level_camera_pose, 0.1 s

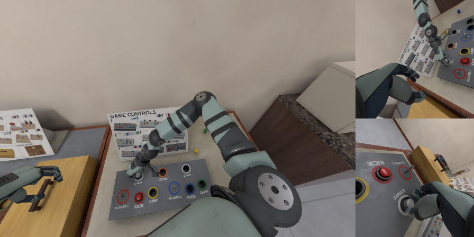R -200 636 175, 0 100 0, -94 0 -34, 19, tips 12 23 104, 20 54 105, 5 55 105, -8 36 47. L -368 386 73, 0 100 0, -35 0 -94, 34, tips 13 -16 104, 20 -63 106, 6 -63 105, -8 -34 56. Base. Head -30 49. Camera 1518, 0 76 65, 100 0 0
R450659294500600500406500466019t500500500i500500500m500500500r500500500 L408596268500600500465500406034t500500500i500500500m500500500r500500500 B500500500 E500500

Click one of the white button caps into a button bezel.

R450658294t500501499i500501500m500501500 Lt500501500r500500499
